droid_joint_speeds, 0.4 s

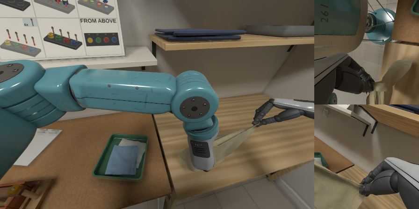R joints -9 50 63 122 100 -93 0, 334 -421 312, 12 39 -91, 94 24 23, 0, tips 15 45 125, 22 52 126, 2 46 125. L joints 112 -8 -86 100 105 -65 -105, 296 -195 294, 38 -63 -68, 76 -20 62, 0, tips 12 -42 125, 21 -50 125, 3 -51 125. Torso joints 284. Base. Head -12 38. Camera 162 -18 592, 77 -16 -62, -21 -98 0

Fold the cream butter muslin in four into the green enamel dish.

[0.01, 0.03, 0.01, 0.00, 0.02, -0.01, 0.03, 1.00, 0.000, 0.000, 0.000, 0.000, 0.000, 0.000, 0.000, 0.000, 0.000, -0.13, 0.14, 0.00, 0.13, -0.09, 0.25, 0.33, 1.00, 0.000, 0.000, 0.000, 0.000, 0.000, 0.000, 0.000, 0.000, 0.000, 0.000, 0.000, 0.000, 0.000, 0.00, 0.00]
